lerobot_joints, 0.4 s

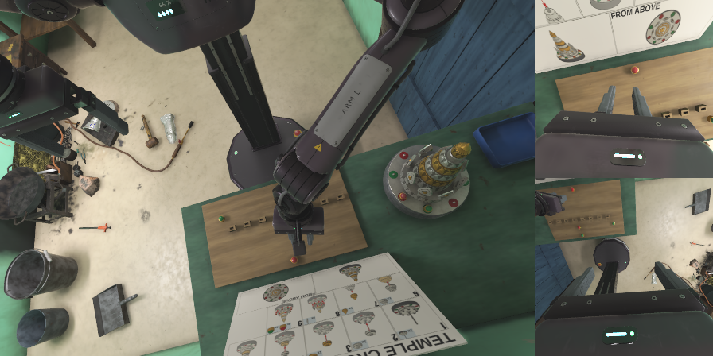R joints 159 45 -125 125 -81 46 159, 364 -201 456, 0 0 -100, 0 -100 0, 110. L joints 80 24 -109 82 -50 -19 -51, 567 72 88, 33 -9 -94, -28 -96 0, 30. Torso joints 871. Base. Camera 640 101 778, -35 -10 -93, 23 95 -19
{"right_j1.pos": 158.5, "right_j2.pos": 45.1, "right_j3.pos": -125.3, "right_j4.pos": 125.3, "right_j5.pos": -80.7, "right_j6.pos": 46.3, "right_j7.pos": 159.0, "right_grip.pos": 100, "left_j1.pos": 79.7, "left_j2.pos": 24.0, "left_j3.pos": -108.7, "left_j4.pos": 81.7, "left_j5.pos": -50.5, "left_j6.pos": -19.3, "left_j7.pos": -51.5, "left_grip.pos": 27, "t1.pos": 871.3, "forward.pos": 0.0, "left.pos": 0.0, "turn_left.pos": 0.0}

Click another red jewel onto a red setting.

{"right_j1.pos": 158.6, "right_j2.pos": 45.1, "right_j3.pos": -125.2, "right_j4.pos": 125.4, "right_j5.pos": -80.6, "right_j6.pos": 46.4, "right_j7.pos": 159.2, "right_grip.pos": 100, "left_j1.pos": 75.0, "left_j2.pos": 11.3, "left_j3.pos": -109.0, "left_j4.pos": 61.2, "left_j5.pos": -47.5, "left_j6.pos": -14.6, "left_j7.pos": -55.9, "left_grip.pos": 27, "t1.pos": 871.3, "forward.pos": 0.1, "left.pos": 0.0, "turn_left.pos": 0.0}
